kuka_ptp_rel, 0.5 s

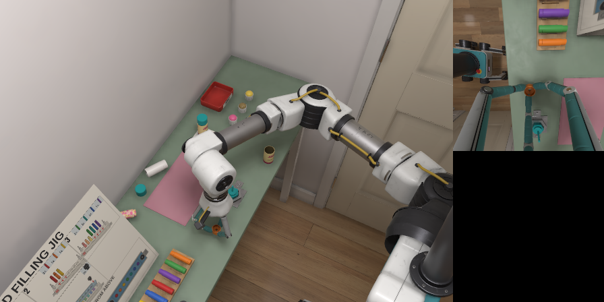R joints 95 19 -82 93 -92 97 -84, 502 47 54, 0 -1 -100, 92 -38 0, 19, tips 0 -13 199, 16 9 199, -14 8 199. Torso joints 250. Base. Camera 164 471 1161, 35 -48 -81, -81 -59 0

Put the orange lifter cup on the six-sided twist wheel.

PTP_REL {A1 0.80, A2 11.90, A3 1.68, A4 0.50, A5 1.20, A6 1.70, A7 -38.48}
GRIP(4.4)
